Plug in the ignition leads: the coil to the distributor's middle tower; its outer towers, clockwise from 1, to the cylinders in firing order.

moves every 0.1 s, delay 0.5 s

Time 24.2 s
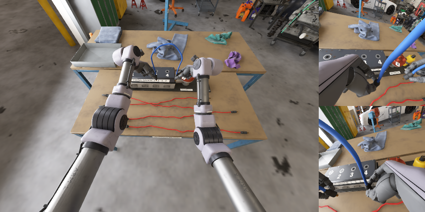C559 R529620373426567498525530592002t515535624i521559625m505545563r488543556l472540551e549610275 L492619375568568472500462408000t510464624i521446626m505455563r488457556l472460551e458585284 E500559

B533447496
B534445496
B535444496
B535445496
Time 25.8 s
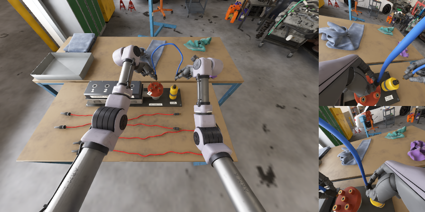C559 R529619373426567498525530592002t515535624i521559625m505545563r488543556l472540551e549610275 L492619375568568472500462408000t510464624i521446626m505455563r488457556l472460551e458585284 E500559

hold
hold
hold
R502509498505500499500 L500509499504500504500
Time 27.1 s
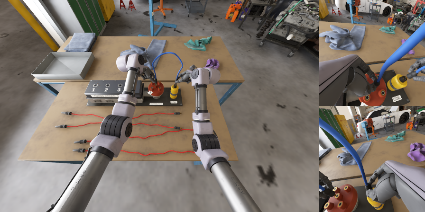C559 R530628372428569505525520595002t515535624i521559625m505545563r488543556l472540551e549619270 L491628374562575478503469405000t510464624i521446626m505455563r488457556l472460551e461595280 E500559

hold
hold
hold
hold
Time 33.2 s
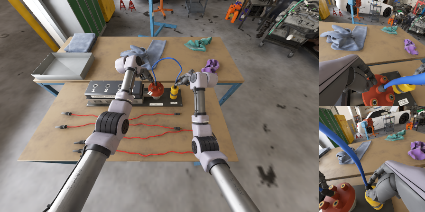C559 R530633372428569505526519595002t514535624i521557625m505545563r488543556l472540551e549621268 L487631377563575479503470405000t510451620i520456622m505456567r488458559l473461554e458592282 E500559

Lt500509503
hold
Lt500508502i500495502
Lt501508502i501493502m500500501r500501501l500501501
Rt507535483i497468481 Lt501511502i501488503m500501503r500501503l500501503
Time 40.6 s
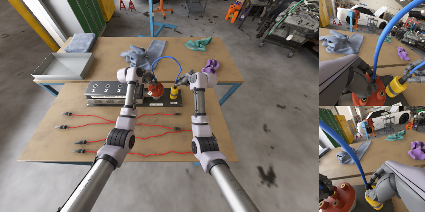C559 R529633372428569505526519595002t515535624i521558625m505545563r488543556l472540551e549621268 L494632372570571490501485401000t514465623i521445624m505455562r488457556l472460551e461612273 E500559

R499508497
L501508497
R499509497 L501509496
R499510496 L499509496
R499513495 L494509497t504475487i498520488
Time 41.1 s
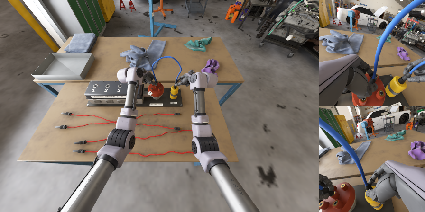C559 R529633372428569505526519595002t515535624i521558625m505545563r488543556l472540551e549621268 L494633372570571490501485401000t514465623i521445624m505455562r488457556l472460551e461612272 E500559

R499515494 L495511496
R499517493498500499500t504535482 L494513494
R498518493 L494512494t505473487i498521487
R498519493 L493512495
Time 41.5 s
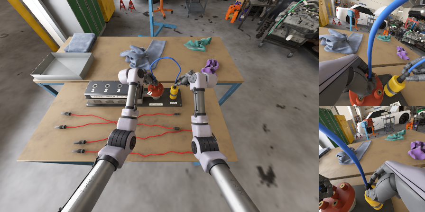C559 R529634372428569506526519595002t515535624i521558625m505545563r488543556l472540551e548621268 L495634372570570489501484401000t515458621i520454620m505455562r488457556l472460551e461612272 E500559

Li498522486
R498519492 Lt507472486
Li498522486
hold
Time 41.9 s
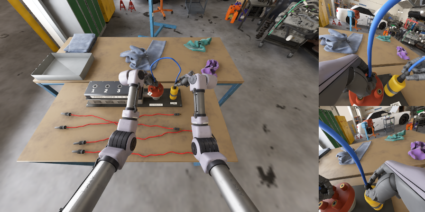C559 R529634372428569506526518595002t516534624i521557625m505545563r488543556l472540551e548622267 L496635371570570490501485401000t513458621i520454621m505455562r488457556l472460551e462614271 E500559

hold
L492504498499500500500t507471485i498523485
L490498500500500500500
L486496501
L482495501
L482495501t507470485
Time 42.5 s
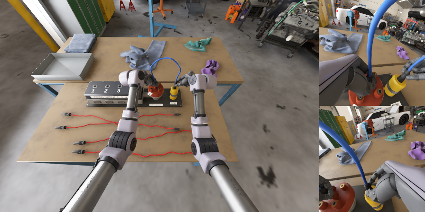C559 R529634372428569506526518595002t516534624i521557625m505545563r488543556l472540551e548623266 L496635371570571490500485401000t512459622i520455621m505455562r488457556l472460551e462614271 E500559

L482495501
R499519493 Li498524484
hold
L496502497500500500500
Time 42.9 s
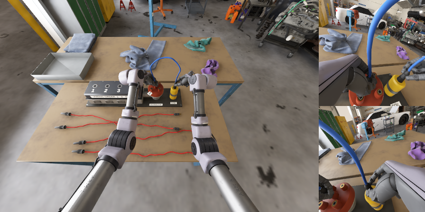C559 R529634372428569507526518595002t516535624i521558625m505545563r488543556l472540551e548622267 L495635372570570489499485401000t512459622i520455622m505455562r488457556l472460551e461613272 E500559

hold
Lt508472485i498524484
L493501498i498524484
L498502497500500500500
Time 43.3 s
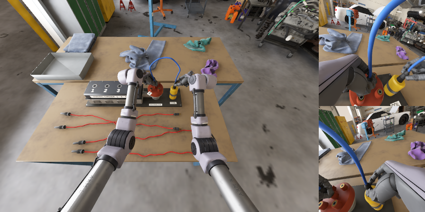C559 R529634372428569507526518595002t516535624i521558625m505545563r488543556l472540551e548622267 L495634372571570488499484401000t512458622i520454622m505455562r488457556l472460551e460612272 E500559

hold
hold
Li498521486
L499502497
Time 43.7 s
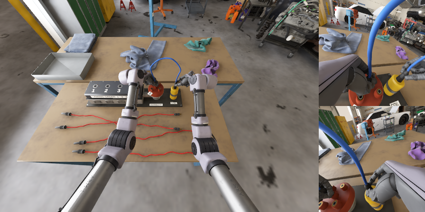C559 R530634372428569507526518595002t516535624i521558625m505545563r488543556l472540551e548622267 L496634371571570488499484401000t511456622i520455622m505455562r488457556l472460551e461613272 E500559

Lt509474486
Li499520486
Lt509475485
Lt508475485
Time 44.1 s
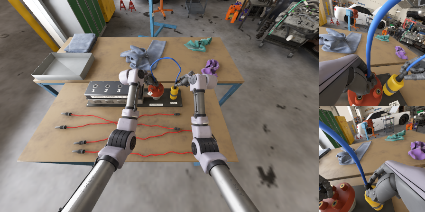C559 R530634372428569507526518595002t516535624i521558625m505545563r488543556l472540551e549622267 L496634371571570488498484401000t510455621i520457621m505455562r488457556l472460551e462613272 E500559

Lt504486493i499510494
L498502498500500500500t498500499i500498501
Lt497502500i500496502
Lt498502499
L497502497t498502499i500497500
Lt499502499i500497500
Lt500504500i500495500
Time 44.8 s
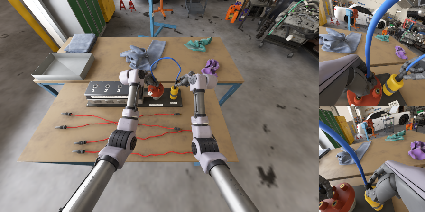C559 R530634372428569507526518595002t516535624i521558625m505545563r488543556l472540551e549622267 L497634371571570488498484401000t509456620i520458620m505455562r488457556l472460551e462613272 E500559

Lt504511503i501485503m500501505r500502504l500501504
Lt507517504i501482504m500502507r500503506l501502505
Lt506512503i502484503m500501509r500502507l501502507
Li501491502m500500506r500501506
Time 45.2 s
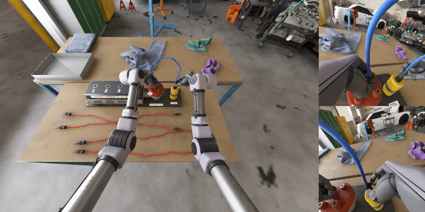C559 R530634372428569507526518595002t516535624i521558625m505545563r488543556l472540551e549622267 L497634371571570488498484401000t507460620i520454621m505455562r488457556l472460551e462613271 E500559

Lm500500504r500500504l500500503
Lm500500503
Lm500500503l500500501
Lt501499501m500499503
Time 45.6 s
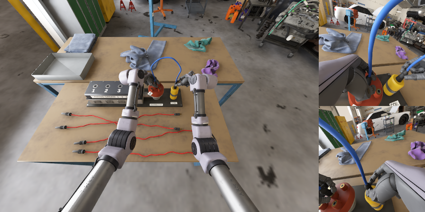C559 R530634372428569507526518595002t516535624i521558625m505545563r488543556l472540551e549622267 L496634371571570488498484401011t512473623i522438625m505457568r489460561l473462555e462613272 E500559

hold
hold
hold
hold
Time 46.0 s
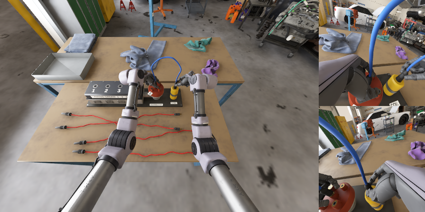C559 R530634372428569507526518595002t516535624i521558625m505545563r488543556l472540551e549622267 L496634371571570488498484401017t514476624i522432626m505457573r489460566l473462559e462613272 E500559

hold
hold
hold
L495499498m500501500
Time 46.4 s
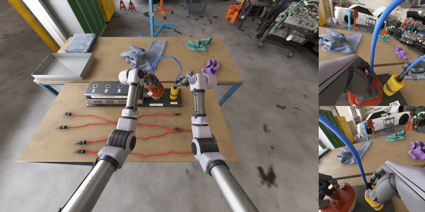C559 R530634372428569507526518595002t516535624i521558625m505545563r488543556l472540551e549622267 L496634371571570488498484401016t515475625i522432626m505456575r489460566l473462559e462613272 E500559

L484494502500499501500
L479491504500498502500m500500499
L488494501
L500499497
L505502496
L504503496
L503504496
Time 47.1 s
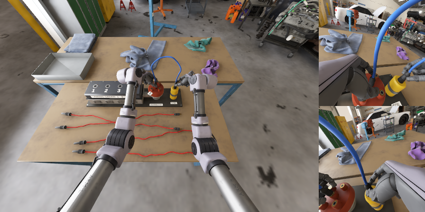C559 R530634372428569507526518595002t516535624i521558625m505545563r488543556l472540551e549622267 L491632373570571489500485401016t515475625i522432626m505457575r489460566l473462559e459611273 E500559

L502504497
L501503497
hold
hold
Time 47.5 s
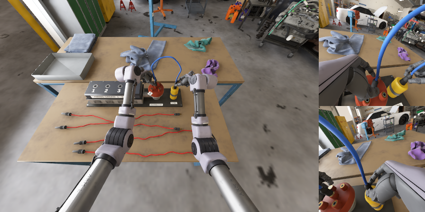C559 R530634372428569507526518595002t516535624i521558625m505545563r488543556l472540551e549622267 L492631373570571489500484401016t515475625i522432626m505456574r489460566l473462559e459611273 E500559

hold
hold
hold
L500503495
L499503494
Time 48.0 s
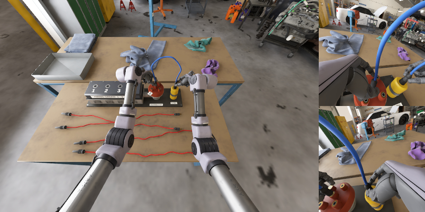C559 R530634372428569507526518595002t516535624i521558625m505545563r488543556l472540551e549622267 L492632373570571489500484401016t515475625i522432626m505456574r489460566l473462559e460611273 E500559

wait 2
L500502497
Lt500498500i500502500
Lt500495500i499505500
Lt500494500i499506500
Lt500494500i499507500
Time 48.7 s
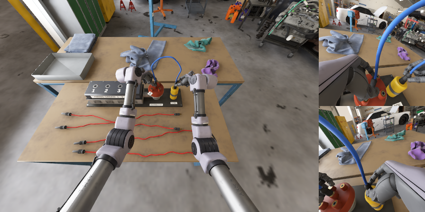C559 R530634372428569507526518595002t516535624i521558625m505545563r488543556l472540551e549622267 L492632372570571489500484401016t515475625i522432626m505456574r489460566l473462559e460612273 E500559

Lt500495500i499507500
Lt500495500i499507500
Lt500499499i499504499
Lt501490497i499511496m500500499r500500499l500500499
Lt502482494i498518492m500500497r500500497l500500497
Lt503476491i498522489
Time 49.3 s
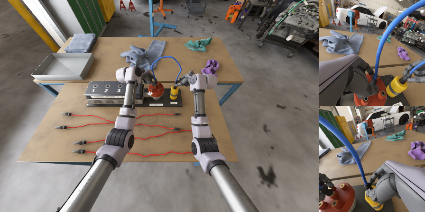C559 R530634372428569507526518595002t516535624i521558625m505545563r488543556l472540551e549622267 L492632372570571489500484401006t515469625i522439626m505456574r489460566l473462559e460612273 E500559

Lm500500497r500500497
Lt504476491i498522490m500500497r500500497l500500498
Lt505477491m500500497l500500498
Lm500500497r500500497l500500498
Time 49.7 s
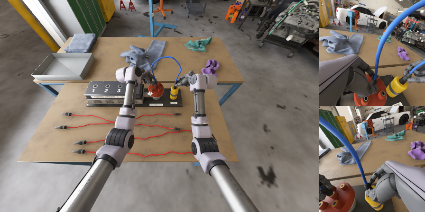C559 R530634372428569507526518595002t516535624i521558625m505545563r488543556l472540551e549622267 L492632372570571489500484401003t514467624i521442626m505456574r489460565l473462559e460612273 E500559

Lm500500497r500499497l500499498
hold
Lt506476490i498524488m500500497r500499498l500499498
R499515494 L499504499t507467484i497532481m500500497r500499498l500499498
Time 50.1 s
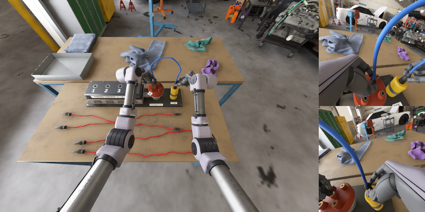C559 R530634372428569507526518595002t516535624i521558625m505545563r488543556l472540551e549622267 L493632372570571489500484401001t513466624i521444625m505456570r489460561l473462556e460612273 E500559

R498510497 L499505500t507466484i497533480
R499505498 L499507500t507466483m500499498r500499499l500499499
R499501499 L498508500r500499499l500499499
R499500500 L498509499
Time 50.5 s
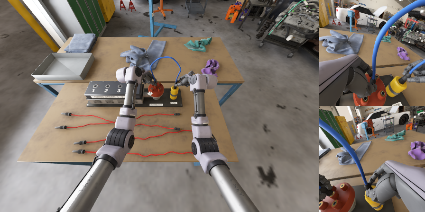C559 R530634372428569507526518595002t516535624i521558625m505545563r488543556l472540551e549622267 L493632372570571489500484401000t513465624i521443626m505456566r488459558l473461553e460611273 E500559

L498509498499499500500
hold
L499509499
hold
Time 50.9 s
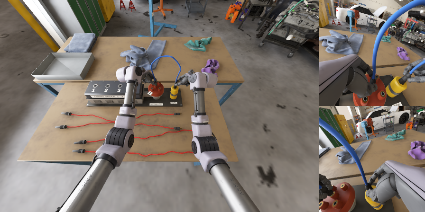C559 R529633372428569505526520595002t514535624i521558625m505545563r488543556l472540551e549621268 L493632373570571489500484401000t514466624i521445625m505455563r488458556l472460551e460610274 E500559

hold
R500501499 L498510499
R500500499 L497511499
Rt508534483 L497513498
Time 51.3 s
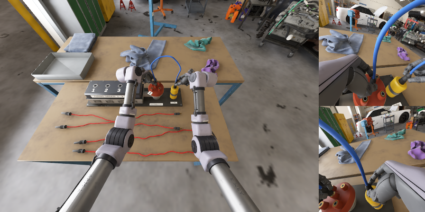C559 R529633372428569505526520594001t513535623i521558625m505545563r488543556l472540551e548620269 L493632373570570489500484401000t514465624i521445625m505455563r488457555l472460551e460610274 E500559

L497515497
L497517496
R500500498 L497519495499500501500
L497520495
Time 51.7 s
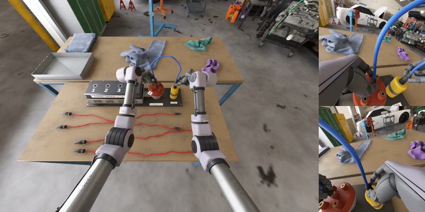C559 R529633372428570505526520594001t513535623i521558625m505545563r488543556l472540551e548620269 L493632373571570489500484401001t515466624i521445625m505455563r488457555l472460551e460610274 E500559

L497521495
hold
L497521495
hold
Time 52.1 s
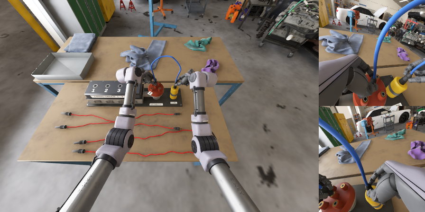C559 R529633372428570504526520594001t513535623i521558625m505545563r488543556l472540551e548620268 L493633373571570490500485401001t516466624i521445625m505455563r488457555l472460551e460611273 E500559

hold
hold
R499501499t509535483 L496516496
L496512497
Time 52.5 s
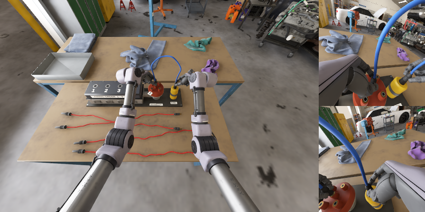C559 R529633372428570505526520594001t513535623i521558625m505545563r488543556l472540551e548621268 L493633373571570490500486401001t517466624i521445625m505455563r488457555l472460551e459612273 E500559

L495510498
L495509498
L496509498
hold
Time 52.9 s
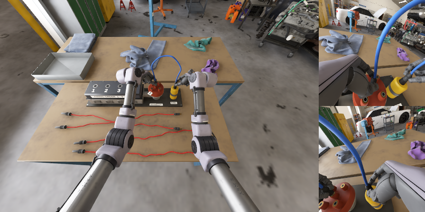C559 R529633372428570505526520594002t513535624i521558625m505545563r488543556l472540551e548620268 L493633373571570490500485401001t517466624i521445625m505455563r488457555l472460551e459611273 E500559

hold
hold
R498501499
R497502499
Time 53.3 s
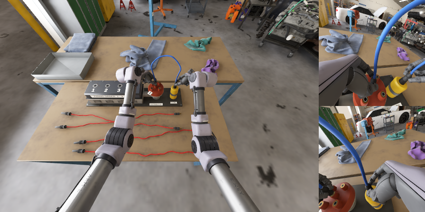C559 R529633372428570505526520594001t513535624i521558625m505545563r488543556l472540551e548620269 L493632373571570489500485401001t516466624i521445625m505455563r488457555l472460551e459610274 E500559

hold
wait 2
Rt510534483 L495509499
R498501499
hold
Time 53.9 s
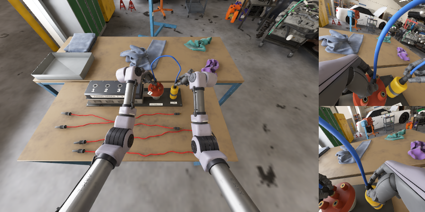C559 R529633372428570505526520594001t513535624i521558625m505545563r488543556l472540551e548620268 L493632373571570489500485401001t516466624i521445625m505455563r488457555l472460551e459610274 E500559

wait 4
R499500499 L498505499
R500500500 L501501498
L501500498
L501501499
hold
hold
hold
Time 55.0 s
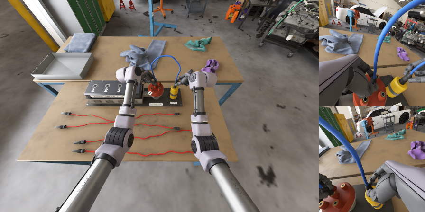C559 R529633372428570504526520595001t514535624i521558625m505545563r488543556l472540551e548620269 L493632373570570489500484401001t515466624i521445625m505455563r488457555l472460551e460610274 E500559

hold
hold
R501499501
hold
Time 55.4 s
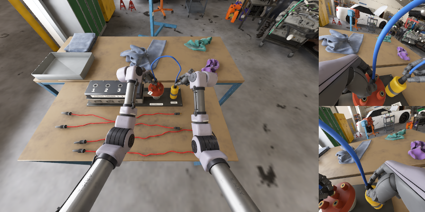C559 R529633372428570504526520595002t514535624i521558625m505545563r488543556l472540551e548620269 L493632373570570488500483401000t513465623i521446625m505455563r488457555l472460551e460610274 E500559

hold
Lt509466484i498532480
hold
Lt507474489i498525486
L500501501t501491497i499509496
L500500501t499500500i500499500
Rt511535483i498467480 Lt499500500
L500500501t500500499
L498500500t500500499i500500499
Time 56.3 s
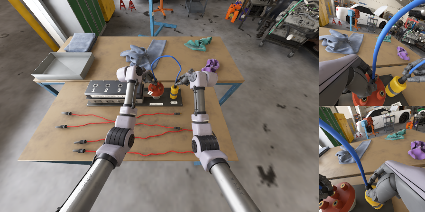C559 R529633372428570504526520594002t514535624i521558625m505545563r488543556l472540551e549620269 L493632373570570488500484401000t514464623i521445625m505455563r488457555l472460551e460610274 E500559

L496500499t500502500i500498500
L495500498t501506500i501493500m500501503r500501503l500501502
L495500499t502507501i501491500m500501506r500501505l500501504
Lt502504501i501492500r500501505l500501504
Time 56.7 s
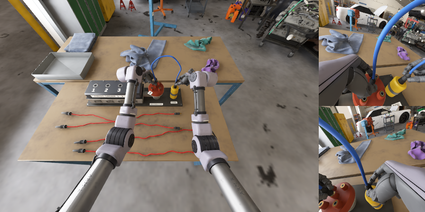C559 R530633372428570504526520594002t515535624i521558625m505545563r488543556l472540551e549620269 L493632373570570489500484401003t513467624i521443625m505455563r488457555l472460551e460610274 E500559

L499500500i500496500m500500506r500501506l500501505
Li500500501m500500506r500501505l500501504
Li500502500r500501504l500501504
hold
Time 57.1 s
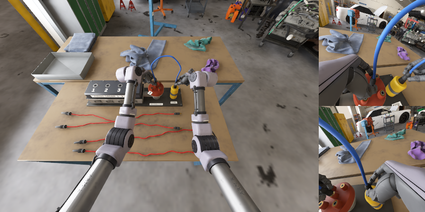C559 R530633372428570504526520595002t515535624i521558625m505545563r488543556l472540551e549620269 L492632372570570489500484401009t513471623i522437625m505456564r488458557l472461552e459611274 E500559

Lm500500501r500500501
Lr500500501
hold
L500500501
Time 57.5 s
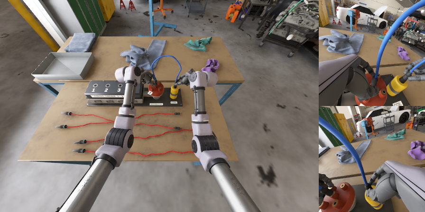C559 R530633372428570505526520594002t515535624i521558625m505545563r488543556l472540551e549620269 L491632372570570489500484401014t515473624i522432626m505456572r489459564l473462558e459611273 E500559

L500499503
L500498504
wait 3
L500499500501500500500t500497500i500502500
L501499500t500495500i499504500
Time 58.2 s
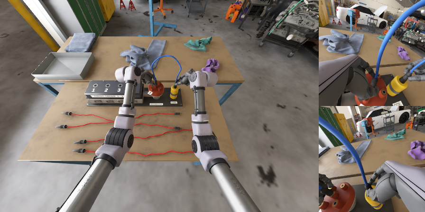C559 R530633372428570505526520594002t515535624i521558625m505545563r488543556l472540551e549620269 L492632373570570489500484401013t515473624i522434625m505456574r489460566l473462559e459610274 E500559

Lt500495500
Lt500495500i500504500
Lt500495500i500504500
Lt500500499i499504500
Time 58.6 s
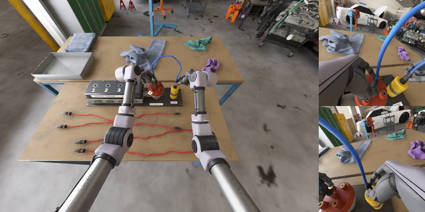C559 R530633372428570504526520595002t515535624i521558625m505545563r488543556l472540551e549620269 L491631373570571489500484401012t515473624i522434625m505456574r489460566l473462559e459610274 E500559

Lt500499500i500501500
Lt501490497i499508497m500500499r500500499l500500499
Lt502481494i499515493m500500497r500500497l500500497
Lt503476491i498521491
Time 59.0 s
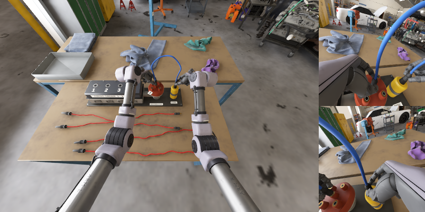C559 R530633372428570505526520595002t515535624i521558625m505545563r488543556l472540551e549620269 L492631373570571489500484401005t515467625i522439626m505456574r489460566l473462559e459610274 E500559

Lm500500497r500500497
Lm500500497r500500497l500500498
Lm500500497l500500498
Lm500500497r500500497l500500498
L500500500500499501500m500500497l500499498
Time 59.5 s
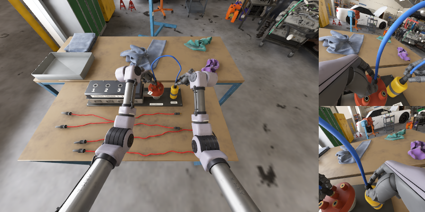C559 R530633372428570505526520595002t515535624i521558625m505545563r488543556l472540551e549620269 L492631373570571489500484401002t514466624i521441625m505456572r489460564l473462557e459610274 E500559

L501499500501499504500m500500497r500499497l500499498
L502499500502500507500
L503499500502501508500t505478492i498520491m500500497r500499498l500499498
L503499500502500507500
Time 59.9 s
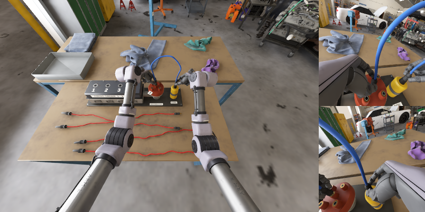C559 R530633372428570505526520595002t515535624i521558625m505545563r488543556l472540551e549620269 L492631373570571489500484401002t513465624i521442625m505456568r489460561l473462555e459610274 E500559

L503500500501500505500
Rt509535482 Lt506479492m500499499r500499499l500499499
hold
hold
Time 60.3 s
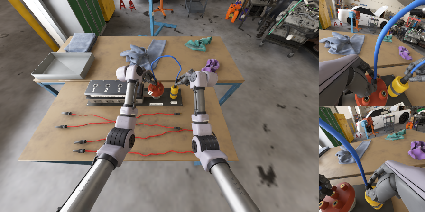C559 R530633372428570505526520595002t515535624i521558625m505545563r488543556l472540551e549620269 L492631373565575491502486401001t513465624i521442625m505456565r488459558l473461553e462610273 E500559

R500500500 L501502500t507470486i498529484
R500501499 L501504500t508467484i498531482
L501506499t508466483i497532481
R500502499 L501508498r500499500
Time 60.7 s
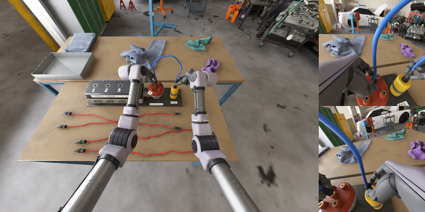C559 R530633372428570505526520595002t515535624i521558625m505545563r488543556l472540551e549620269 L493631373561579491503487401002t513465624i521442625m505455563r488458556l472460551e464610273 E500559

R500502498 L501510498
L501511498i497533481
hold
hold
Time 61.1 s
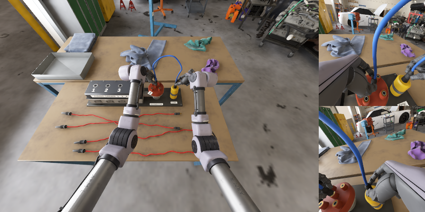C559 R530633372428570505526520595002t515535624i521558625m505545563r488543556l472540551e549620269 L493631373561579492503487401001t513464624i521442625m505455563r488458556l472460551e464610273 E500559

hold
R500501499 L500511496
L500512495
L500514495
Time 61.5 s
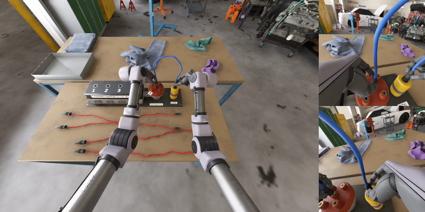C559 R530634372428569505526520595002t515535624i521558625m505545563r488543556l472540551e549621268 L493632373561579492503488401001t514464624i521442625m505455563r488457556l472460551e464611272 E500559

R500500499 L500513496
L500512496
L500513496
Lt506466483i497532481
hold
